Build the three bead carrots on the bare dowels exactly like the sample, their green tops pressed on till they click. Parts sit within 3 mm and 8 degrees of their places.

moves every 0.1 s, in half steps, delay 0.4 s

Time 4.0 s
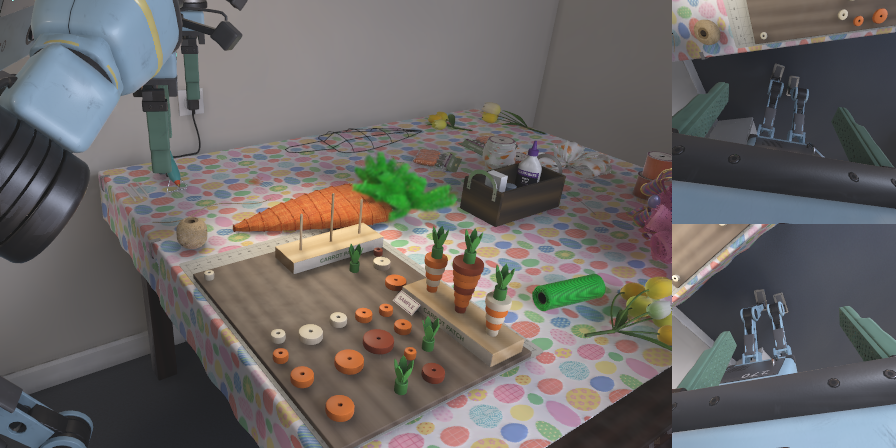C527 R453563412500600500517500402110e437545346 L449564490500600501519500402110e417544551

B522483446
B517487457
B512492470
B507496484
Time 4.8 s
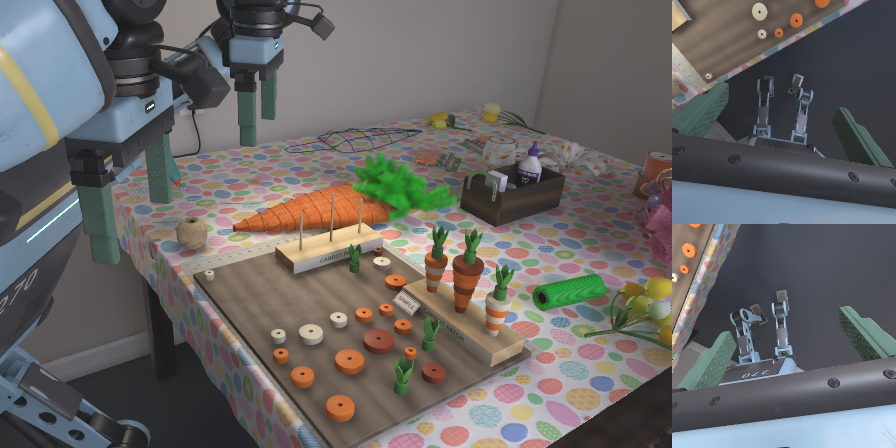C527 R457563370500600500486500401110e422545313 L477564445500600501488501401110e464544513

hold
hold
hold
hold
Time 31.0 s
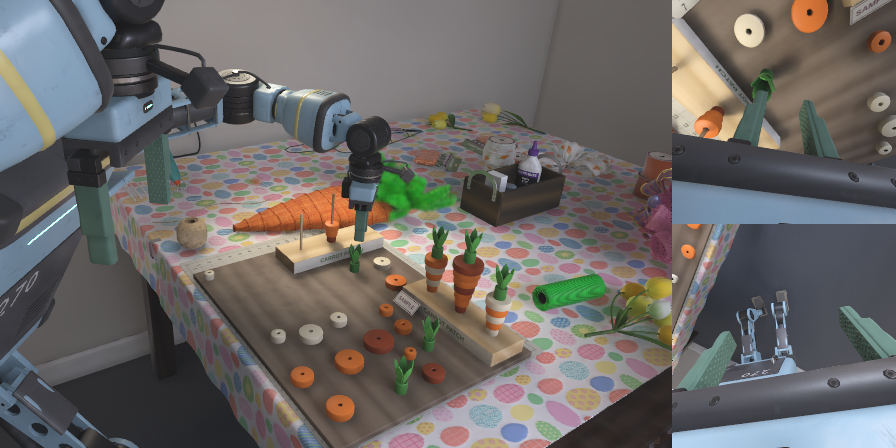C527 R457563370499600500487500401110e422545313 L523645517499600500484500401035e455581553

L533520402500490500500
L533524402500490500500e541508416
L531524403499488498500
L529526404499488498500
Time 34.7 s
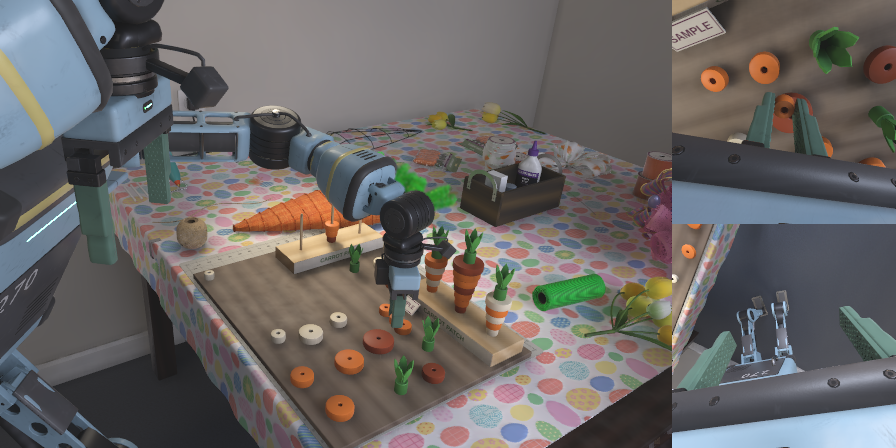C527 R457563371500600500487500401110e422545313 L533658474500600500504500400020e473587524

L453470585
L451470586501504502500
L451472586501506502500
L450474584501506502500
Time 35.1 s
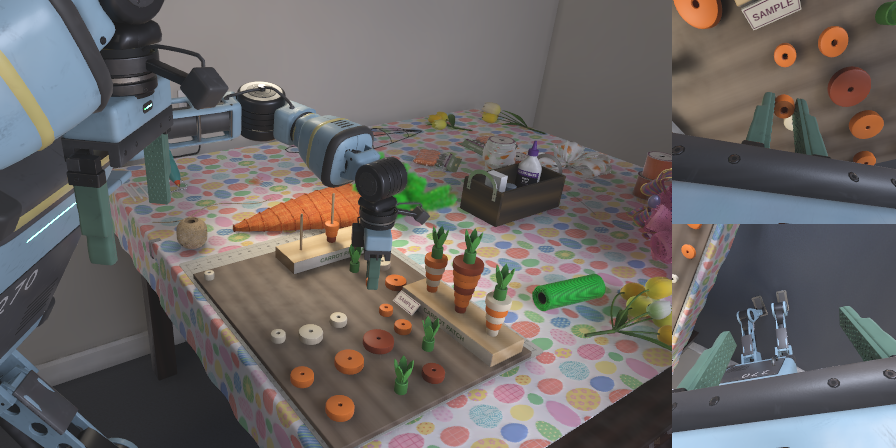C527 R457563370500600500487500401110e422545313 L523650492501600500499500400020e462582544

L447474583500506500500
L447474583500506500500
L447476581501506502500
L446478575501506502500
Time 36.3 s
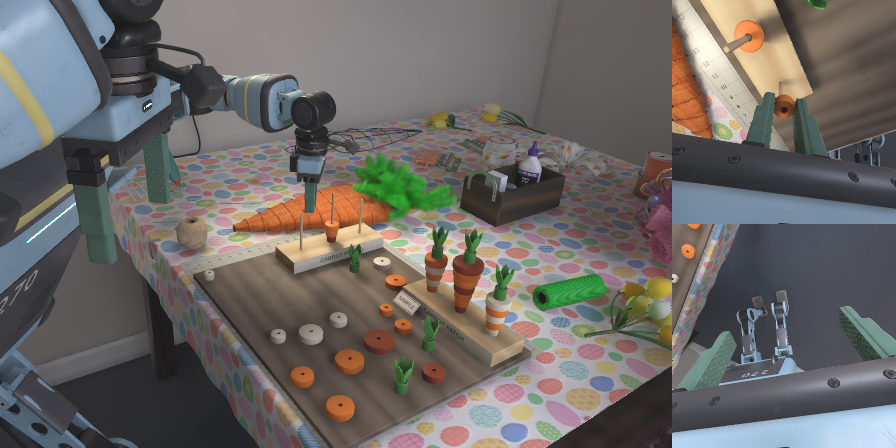C527 R457563370500600500487500401110e422545313 L493637536500600500490500400020e425584573

L482504504
L486506502
L492510501
L496514500
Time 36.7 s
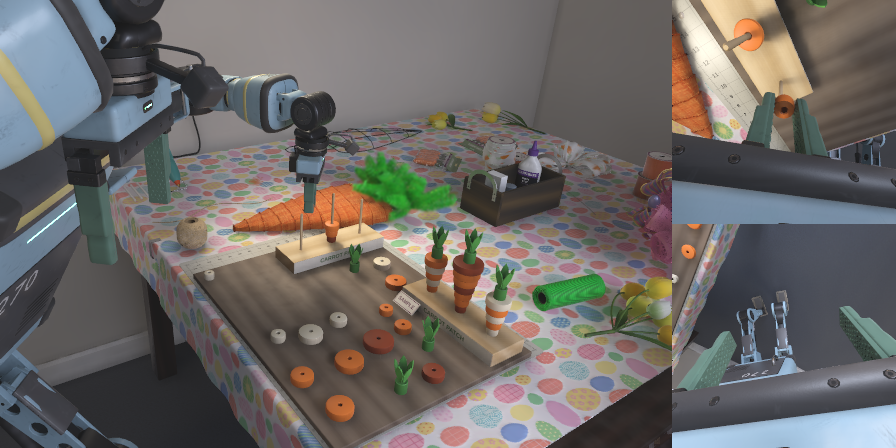C527 R457563370500600500487500401110e422545313 L492637536500600500490500400020e423584574

L497518499
L500522500
L501534502
L501544502
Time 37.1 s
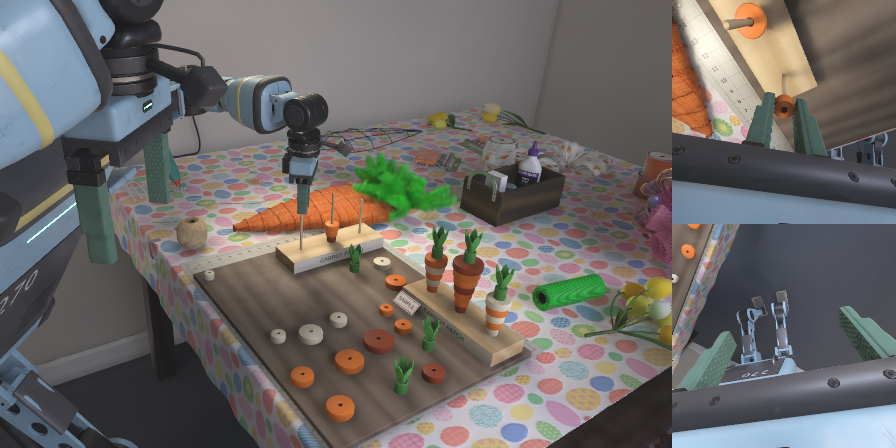C527 R457563370500600500487500401110e422545313 L489639537500600500490500400020e421585574

L502552499
L503556501e504502500
L501558502e506500499
L501554502
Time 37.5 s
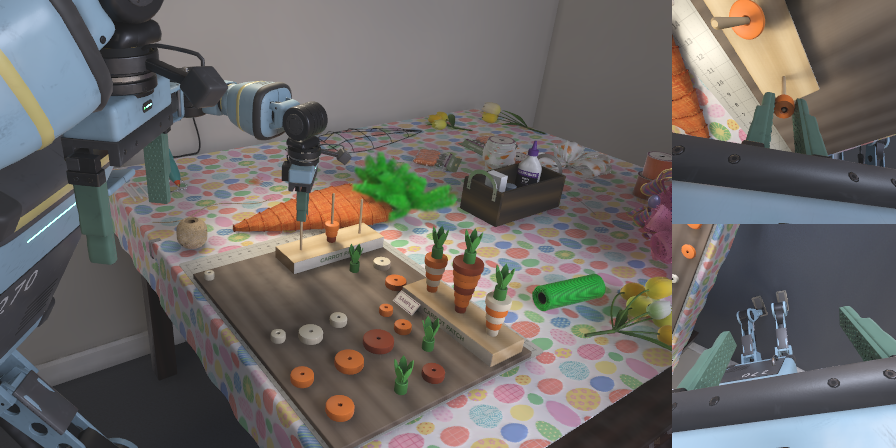C527 R457563370500600500487500401110e422545313 L489645537500600500490500401020e422586574

L501538502
L501518502500500500511
hold
hold
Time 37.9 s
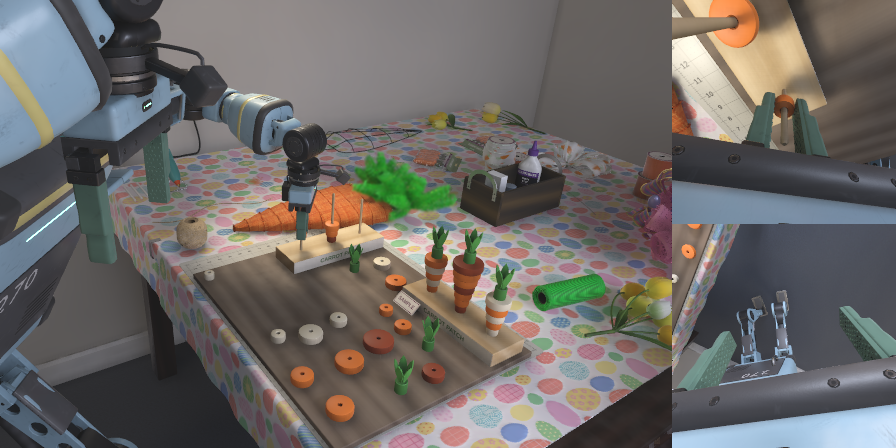C527 R457563370500600500487500401110e422545313 L489657537500600500490500401020e423587574

hold
hold
hold
L481492497
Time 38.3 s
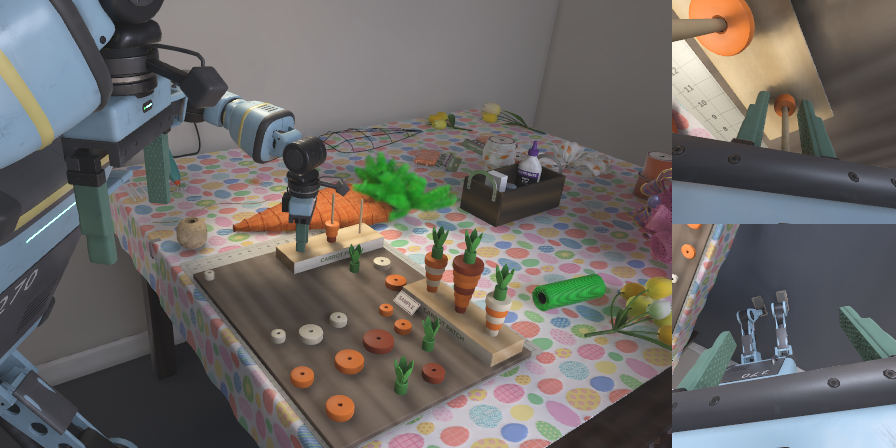C527 R457563370500600500487500401110e422544313 L489661537500600500490500401031e424587574

L459486492500500500504
L433482482500500509500
L414484471502500519500
L408488462502502523500
L406492457503502525500
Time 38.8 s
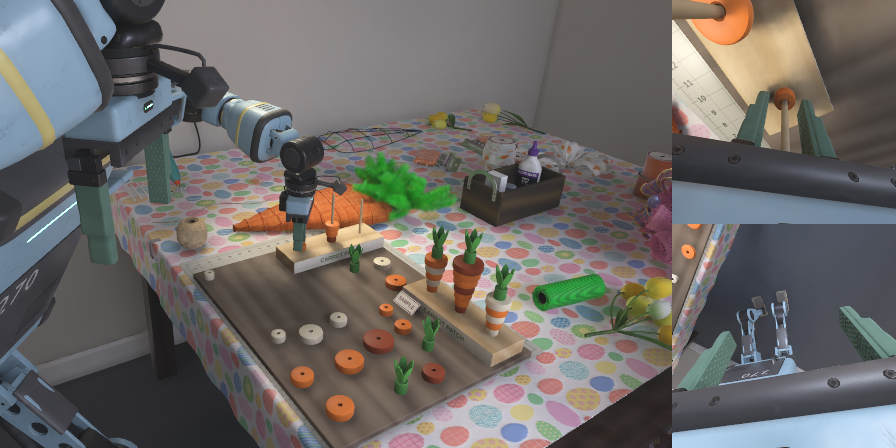C527 R457563370499600500487500401110e422544313 L485659536500600500490500401032e420587575

L406498452503500525500
L409502449503500525500
L412506450503500525500
L420510453502500523500
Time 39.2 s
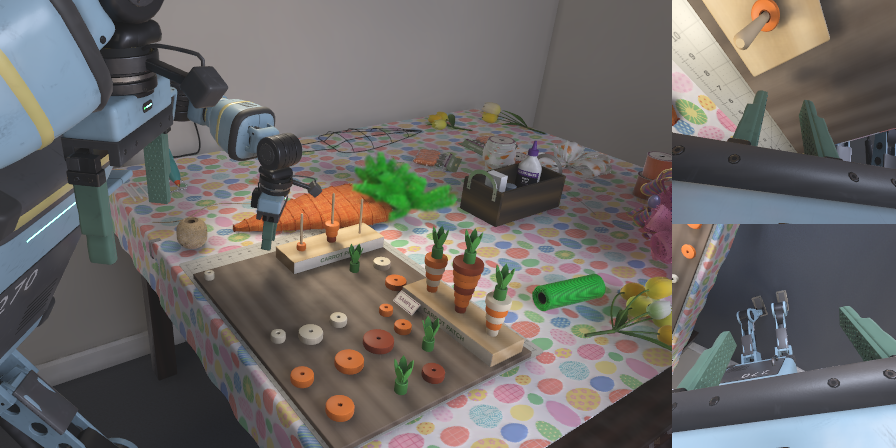C527 R457563370500600500487500401110e422544313 L466656529484599502489500401035e415588576

L437516463501500517500
L458518475500500511500
L481512487
L496504495
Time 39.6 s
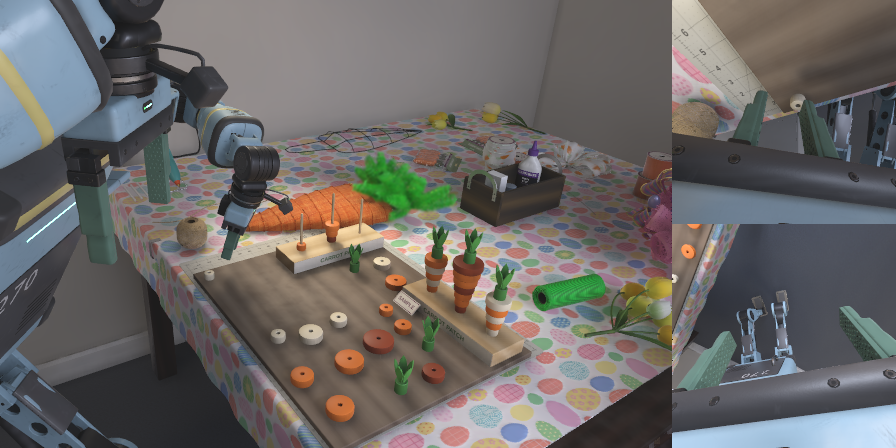C527 R457563370500600500487500401110e422544313 L446658518467594504489500401035e418589576

hold
hold
hold
L502518504
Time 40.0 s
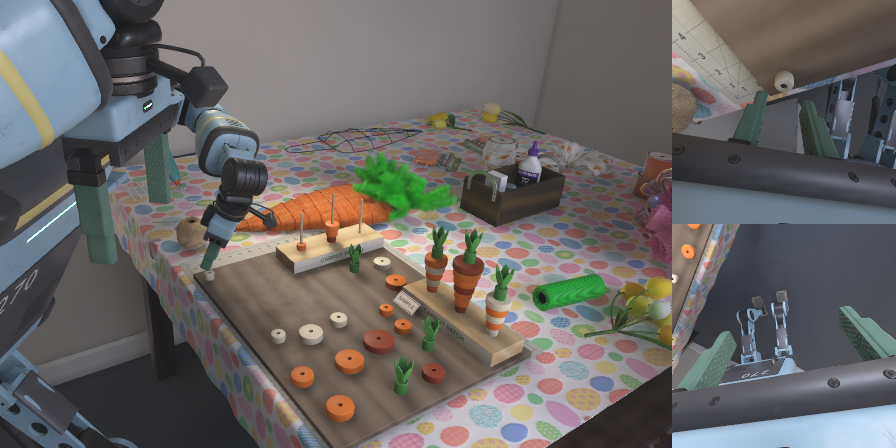C527 R457563370500600500487500401110e422544313 L441660514463593504489500401035e420589575

L502536505
L502538504e512502497
L501532502e512498497
L500520500
L500512500
hold
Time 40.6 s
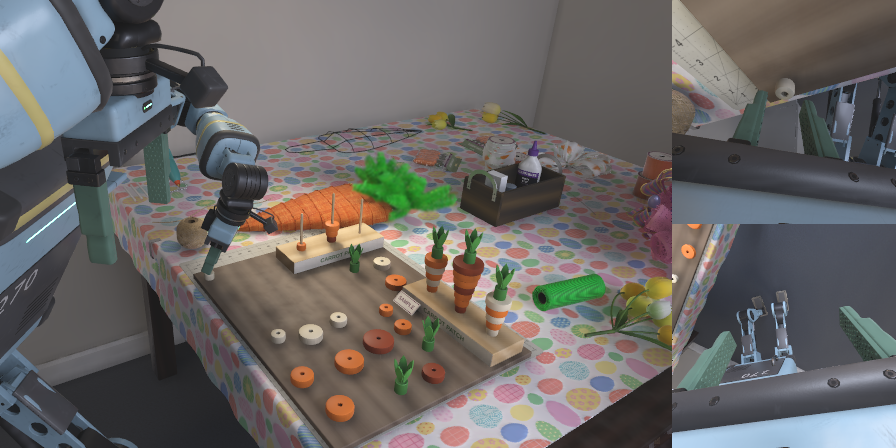C527 R457563370500600500487500401110e422545313 L441665515462593504489500401035e421590574

hold
L500500500500500500476
hold
hold
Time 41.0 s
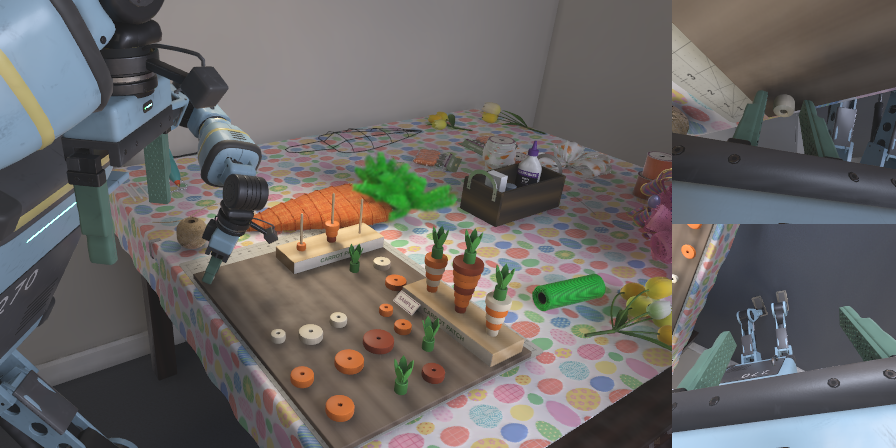C527 R457563370500600500487500401110e422545313 L441669515463593504489500401035e422590574

hold
L500496500
L503478501
L511458504500502500500
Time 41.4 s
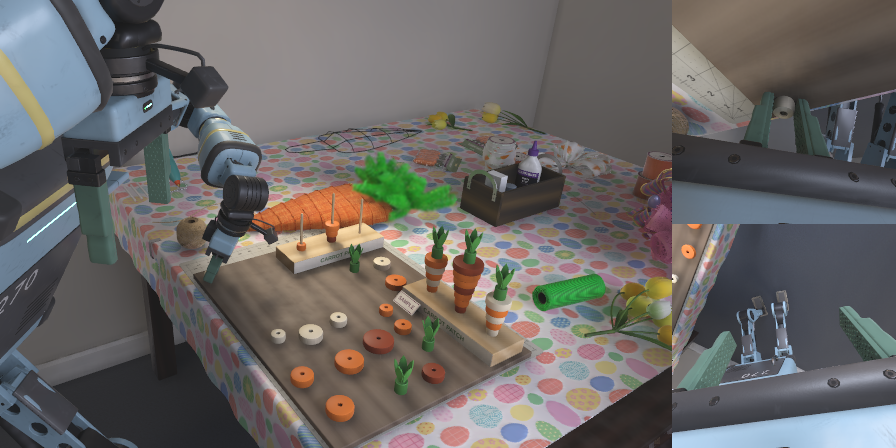C527 R457563370500600500487500401110e422544313 L441669515463593504489500401021e422590574

L529438511500510500500
L548424520500520500500
L564424526500524500500
L574430528501524502500
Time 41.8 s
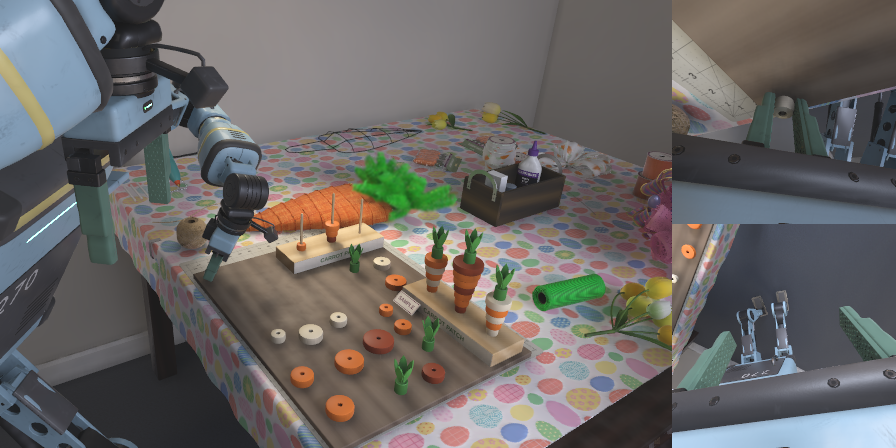C527 R457563370500600500487500401110e422544313 L442666516463593504489500401020e421589575

L580438532501524502500
L583444533500526500500
L586450536500526500500e540476482
L589454537500524500500e544476480
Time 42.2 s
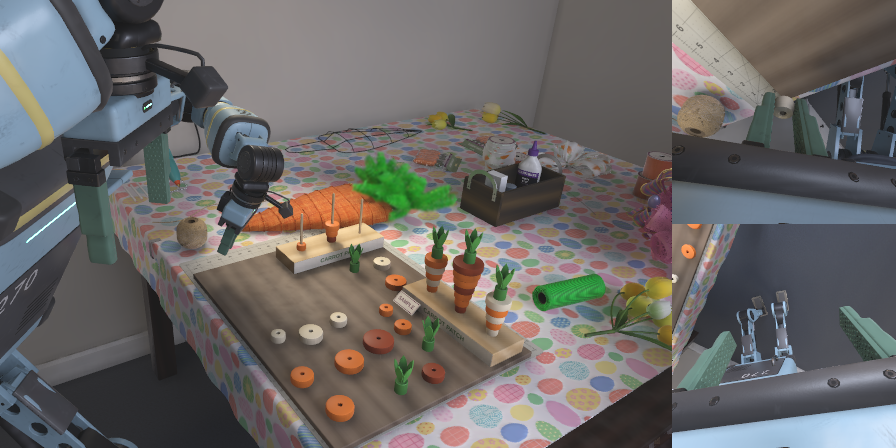C527 R457563370500600500487500401110e422544313 L453650520464593509475500403020e424586573

L592458538502524499500e543478474
L592464539502526499500e541482475
L593466541501526497500e545478469
L595470540501524497500
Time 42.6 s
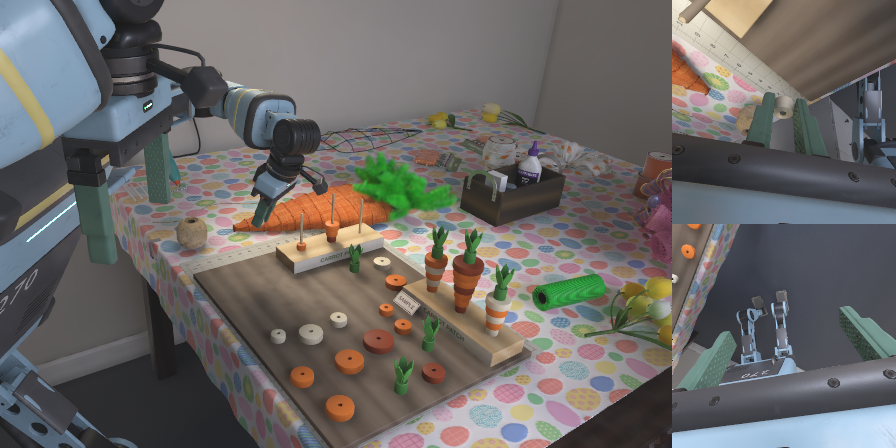C527 R457563370500600500487500401110e422544313 L472638528465593515457499410020e433581569

L596476542501524497500
L597484544502526499500
L597492549502526499500
L595502549501526497500
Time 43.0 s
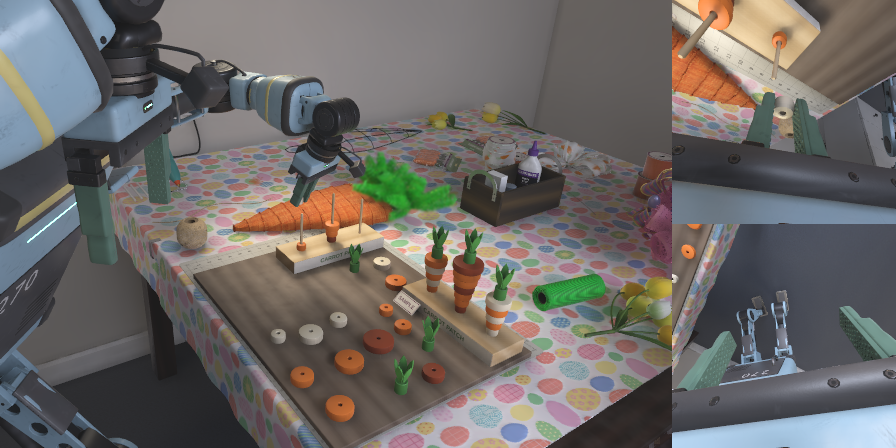C527 R457563370500600500487500401110e422545313 L492629536469593522441499419020e443577562

L587522551501524497500
L572538549501522497500e541508455
L543548538501518497500
L517546523501512497500
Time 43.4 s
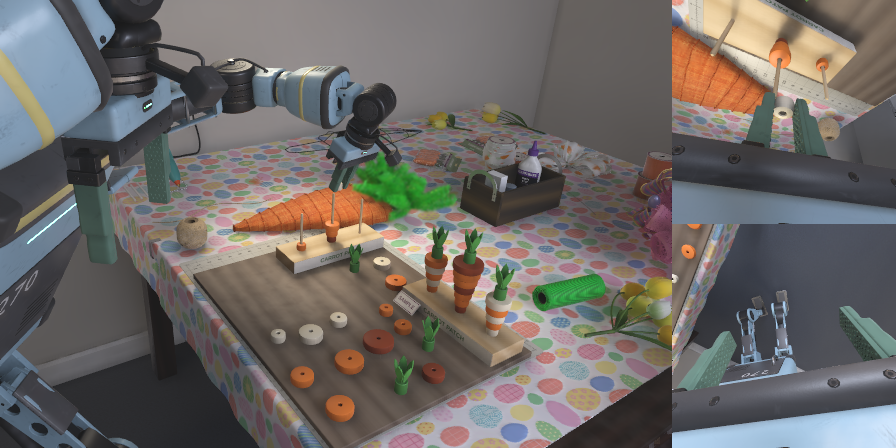C527 R457563370500600500487500401110e422545313 L513626546473593527427499432020e455576552

L504532514
hold
hold
hold
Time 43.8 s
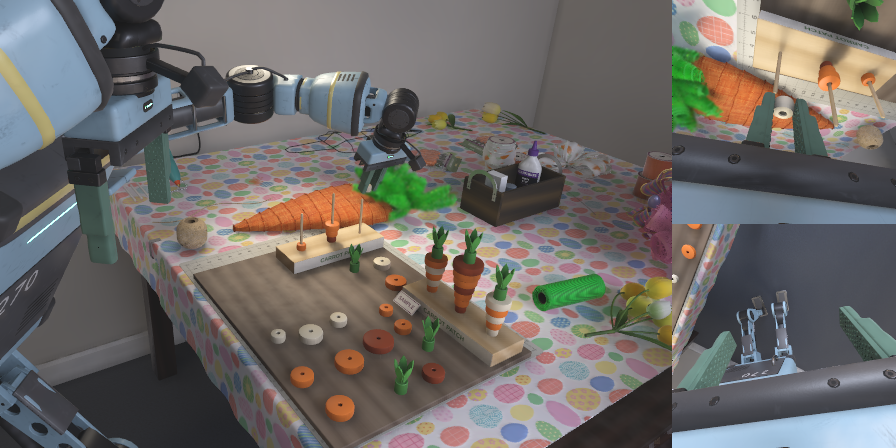C527 R457563370500600500487500401110e422545313 L526634555478593530418499443020e460579546

L495502509
L488506517503500501500
L488506517
L491506513500500500500
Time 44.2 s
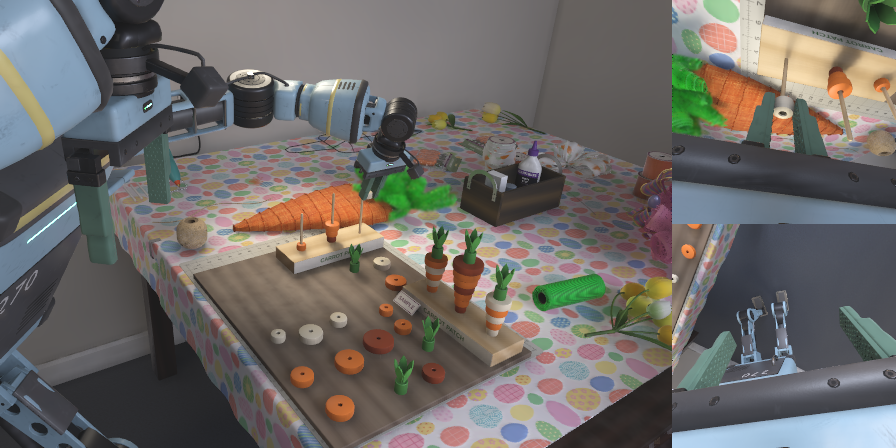C527 R457563370500600500487500401110e422545313 L526636556479593531417500444020e460579546

L495510509
L499514503
L500518500
L500522500
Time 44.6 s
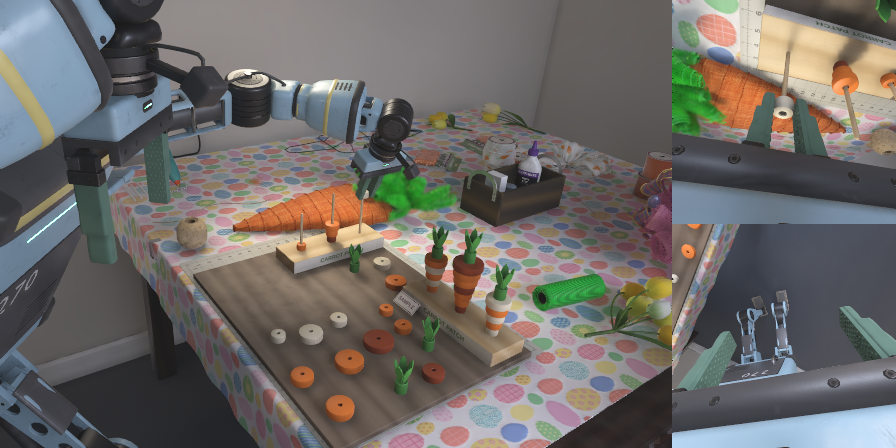C527 R457563370500600500487500401110e422545313 L524637559479593531417500444020e458580549

L500534500
L500544500
L500554500
L501558502
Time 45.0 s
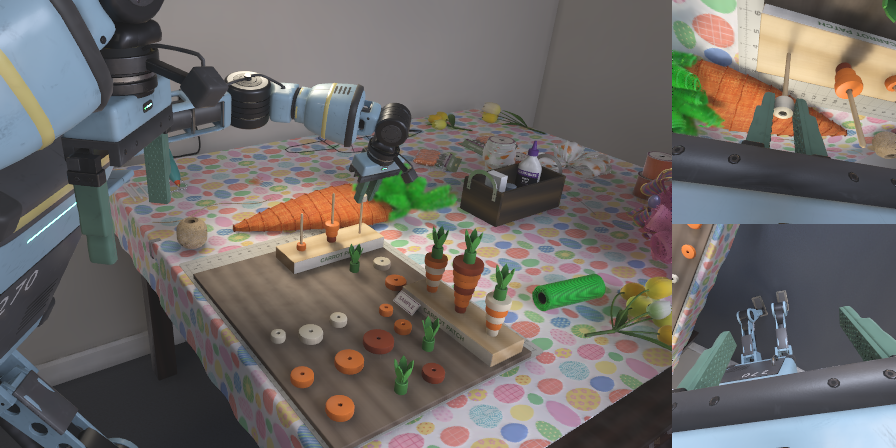C527 R457563370500600500487500401110e422545313 L523641559479593531417500444020e458582549

L501562502
L501558502
L500538500
L500516500500500500511
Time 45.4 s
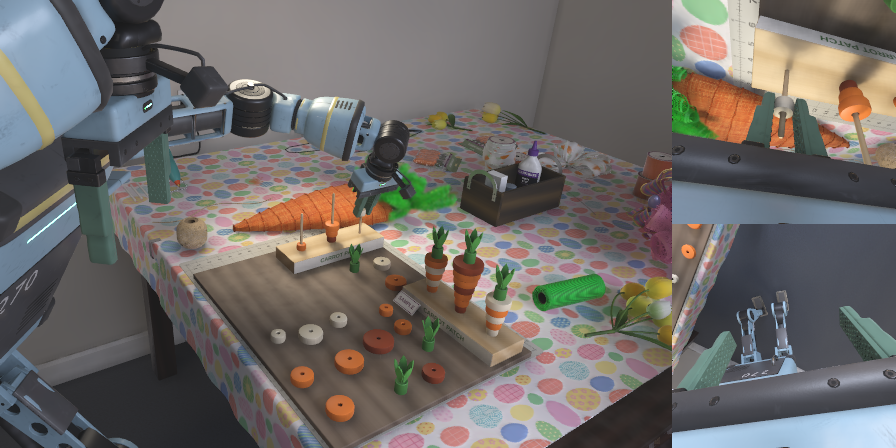C527 R457563370500600500487500401110e422545313 L523653560478593531417500444020e459587548

hold
hold
L502500499
hold
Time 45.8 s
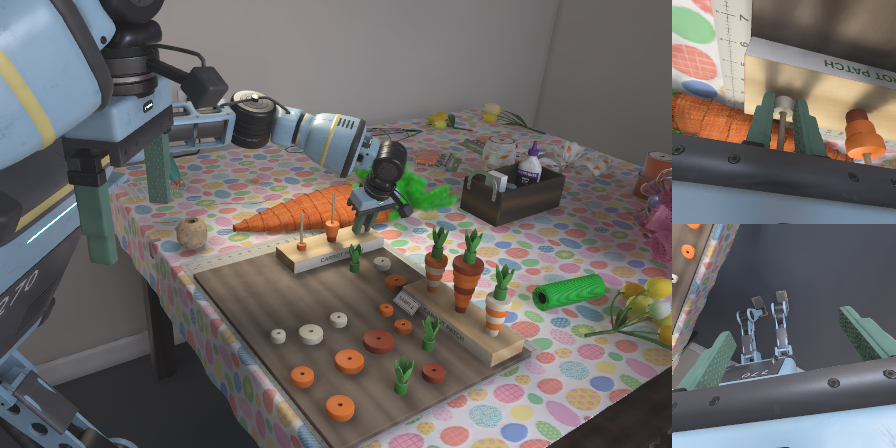C527 R457563370500600500487500401110e422545313 L523661560479593531417500444020e460591547

hold
hold
L500482485500498500500e502486499
L500464465499498498510e497472503
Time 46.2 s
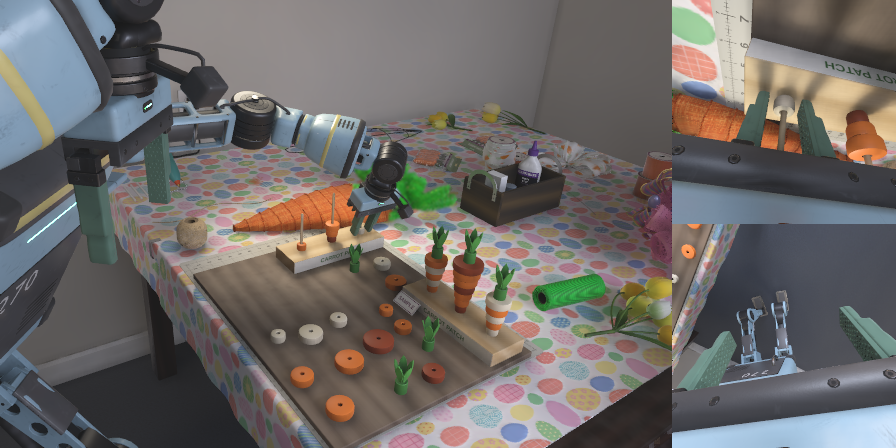C527 R457563370500600500487500401110e422545313 L524661560479593531417500444031e460591547

L494456437496494495500
L479462415491490495500
L467472403490490493500
L462482401490490493500
L457490399490488493500e487490515
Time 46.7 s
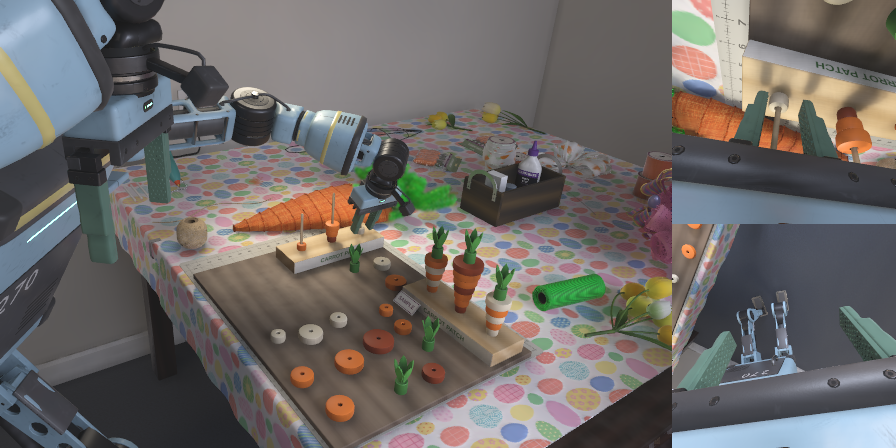C527 R457563370500600500487500401110e422544313 L523656554479593530418500443041e459587548

L454496398490488493500e490492511
L452500399490488493500e493498508
L453502401490488493500e495502504
L453506401490488492500e503498497
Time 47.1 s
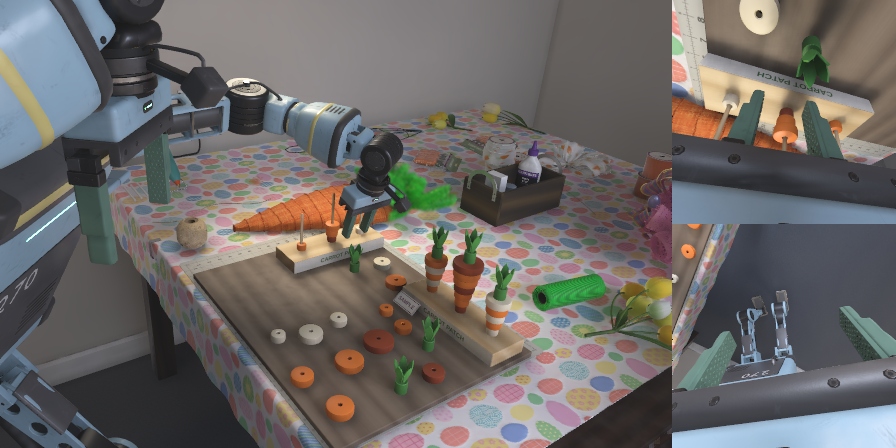C527 R457563370499600500487500401110e422544313 L516651533483596522422501437041e456584552

L451512401490490493500
L449512402490490493500
L449514402490488492500
L450516404491488491500
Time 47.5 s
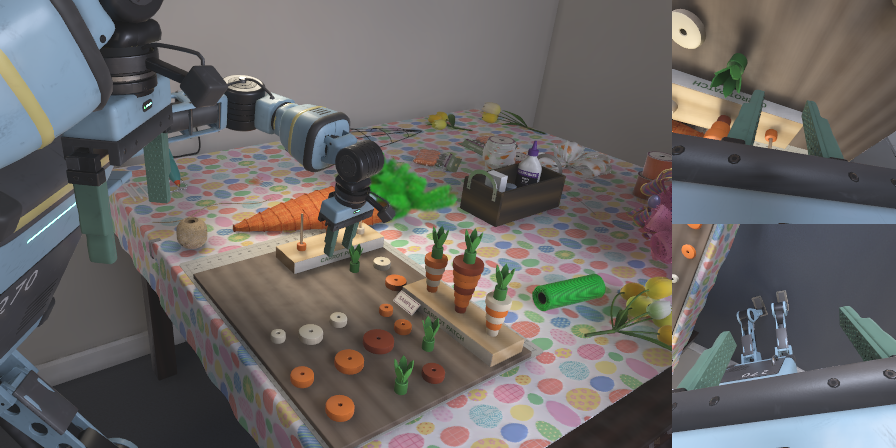C527 R457563370500600500487500401110e422544313 L506651511487598515428501430041e455584553

L451518406492490493500e524506471
L452520408492490493500e528506465
L452522414492490493500e527512463
L461524432495492494500e523514468
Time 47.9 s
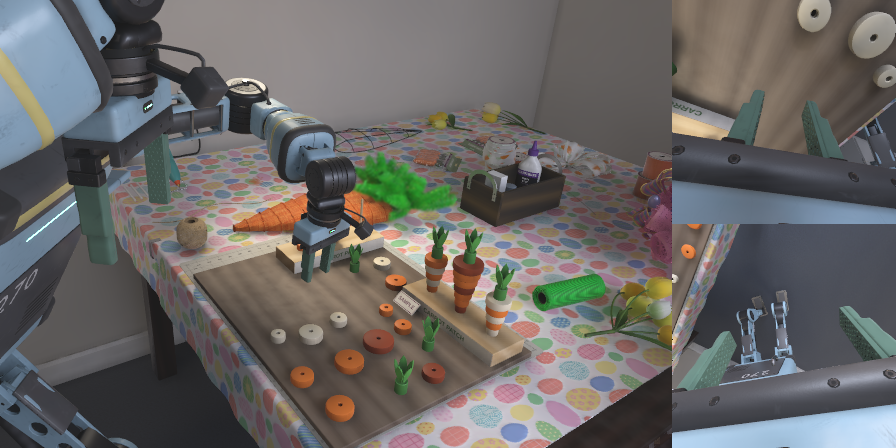C527 R457563370499600500487500401110e422544313 L495654490493599507435500424041e458586550

L475522454496494495500e516514473
L487514477e509510485
Le503502497
hold
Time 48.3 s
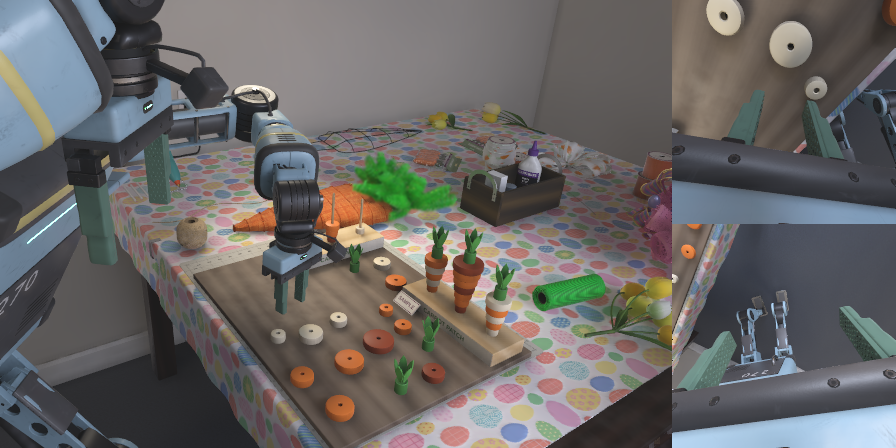C527 R457563370500600500487500401110e422544313 L484658470498600501440500420041e464588542

hold
L500500500
hold
L500510500
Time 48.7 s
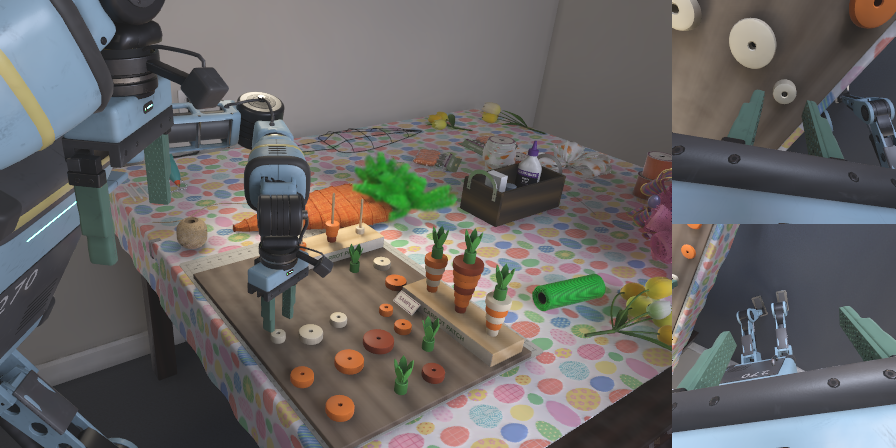C527 R457563370499600500487500401110e422545313 L482661466500600500442500419041e465589540

L500526500
L499536498
L501534497
L502526499
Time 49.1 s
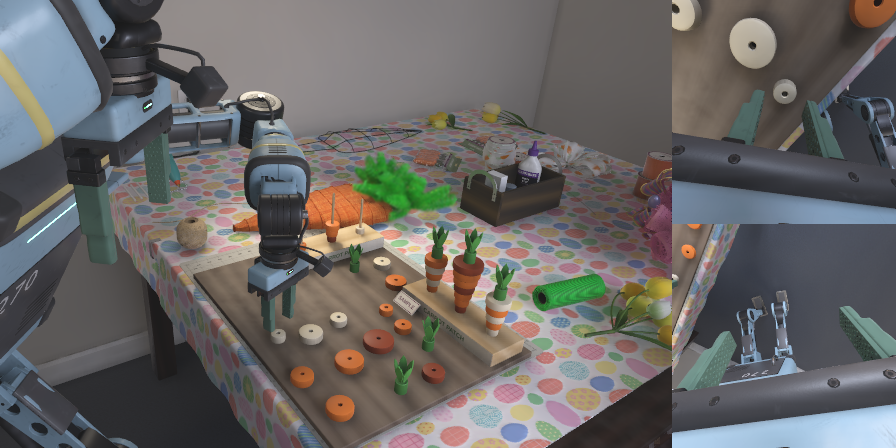C527 R457563370500600500487500401110e422545313 L482661466500600500442500419041e465589540

L501516502
L500508500
hold
hold
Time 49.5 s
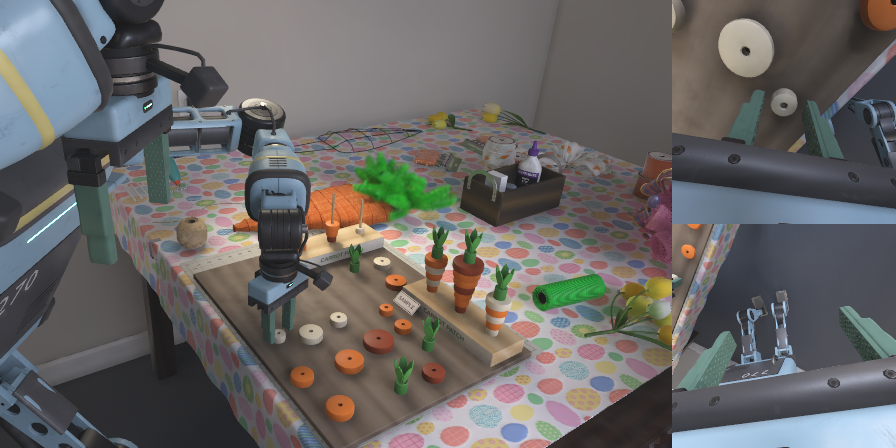C527 R457563370500600500487500401110e422545313 L482668465500600500442500419041e466593539

L500500500500500500476
hold
hold
hold
L499498503
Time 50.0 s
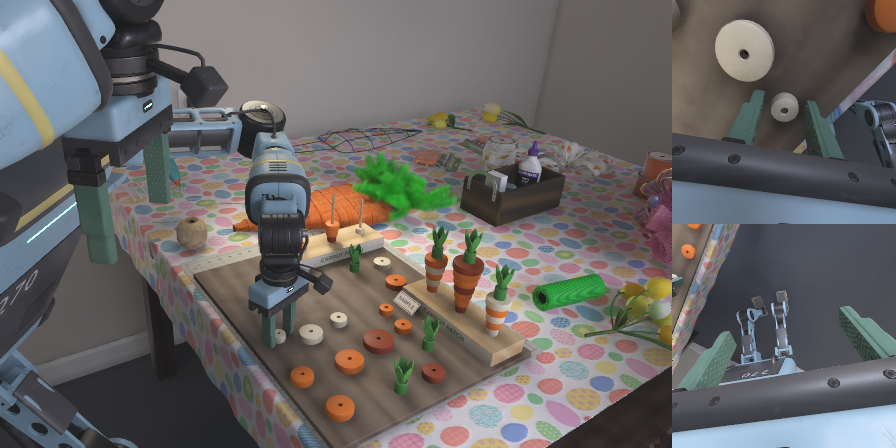C527 R457563370500600500487500401110e422545313 L482669465500600500442500419041e466594539

L502484510
L506466524
L511454550
L518448573e458468558
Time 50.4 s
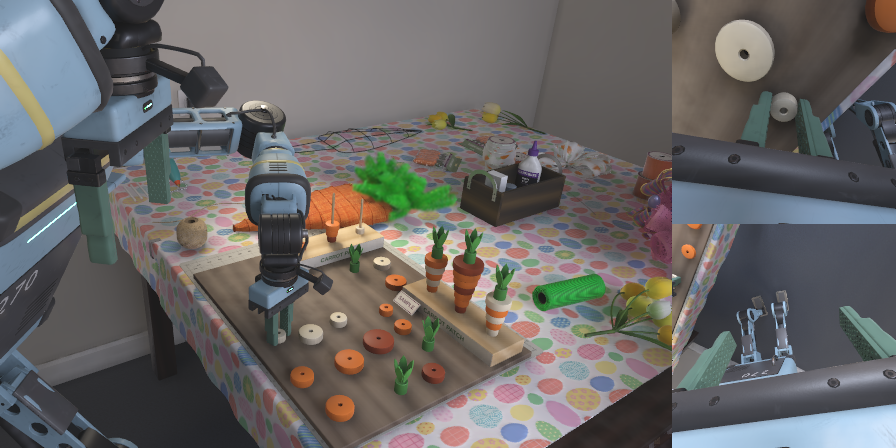C527 R457563370500600500487500401110e422545313 L482669466500600500442500419026e466594539

L521450585e448468565
L521454589e446476560
L521458591e444484556
L522460593e442488552
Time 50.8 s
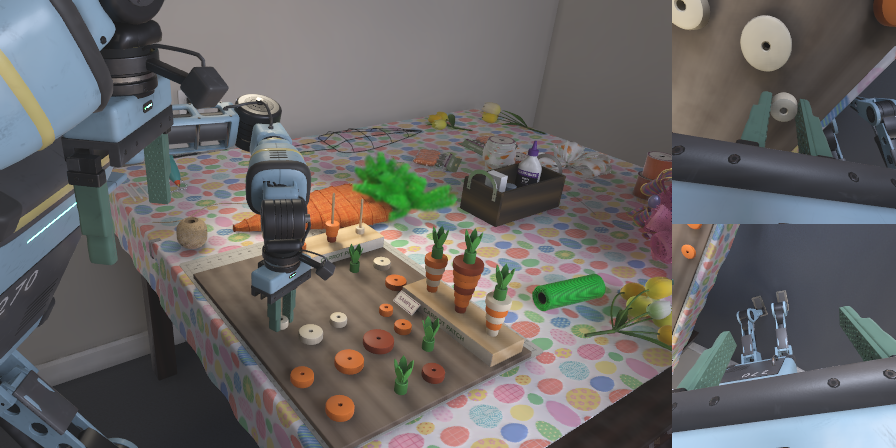C527 R457563370500600500487500401110e422545313 L484661473500600500442500419026e460588548

L520460594e444490545
L519462595e444494541
L519464595e449492534
L517466596
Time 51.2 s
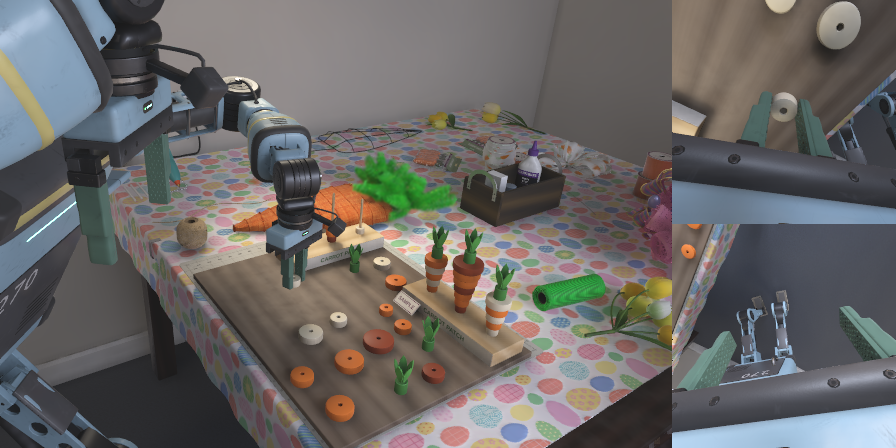C527 R457563370499600500487500401110e422545313 L489651493500600500442500419026e447584560

L514466595
L508470591
L500478572
L493486552
